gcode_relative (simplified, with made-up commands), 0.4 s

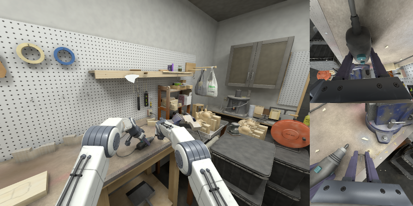R 1006 17 40, 68 5 -73, -1 -100 -7, 19. L 955 120 28, 50 -31 -81, 55 83 2, 43. Camera 254 7 506, 97 7 -25, 7 -100 0

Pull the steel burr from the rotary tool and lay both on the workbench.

T1 G91 G1 X-2.6 Y5.2 Z-20.5 A-1.2 B0.2 C1.2 S0.3
T2 G91 G1 X-0.4 Y-0.3 Z-6.7 A0.0 B0.0 C0.0 S33.3
